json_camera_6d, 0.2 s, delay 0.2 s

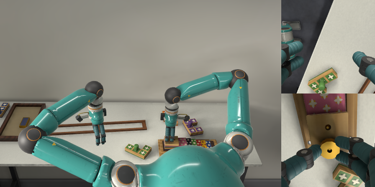R 132 202 1457, -3 82 57, -4 56 -82, 17, tips 0 -17 144, 12 17 146, -12 17 146. L -185 180 1335, -2 83 56, -36 -53 77, 69, tips 0 43 145, 12 -42 147, -12 -42 146. Base. Camera 1063, 2 -82 -57
{"right": {"position": [0.132, 0.202, 1.457], "rotation": [0.999, 0.042, -0.017, -0.038, 0.564, -0.825], "gripper": 0.017, "thumb": [0.000, -0.017, 0.144], "index": [0.012, 0.017, 0.146], "middle": [-0.012, 0.017, 0.146]}, "left": {"position": [-0.185, 0.180, 1.335], "rotation": [-0.934, 0.186, -0.305, -0.357, -0.532, 0.768], "gripper": 0.069, "thumb": [0.000, 0.043, 0.145], "index": [0.012, -0.042, 0.147], "middle": [-0.012, -0.042, 0.146]}, "base": [0.000, 0.000, 0.000]}

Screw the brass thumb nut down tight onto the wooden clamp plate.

{"right": {"position": [0.134, 0.202, 1.456], "rotation": [0.610, 0.461, -0.645, -0.792, 0.329, -0.514], "gripper": 0.002, "thumb": [0.000, 0.011, 0.129], "index": [0.012, -0.005, 0.136], "middle": [-0.012, -0.007, 0.136]}, "left": {"position": [-0.184, 0.180, 1.335], "rotation": [-0.934, 0.186, -0.305, -0.357, -0.532, 0.767], "gripper": 0.069, "thumb": [0.000, 0.043, 0.145], "index": [0.012, -0.042, 0.147], "middle": [-0.012, -0.042, 0.146]}, "base": [0.000, 0.000, 0.000]}
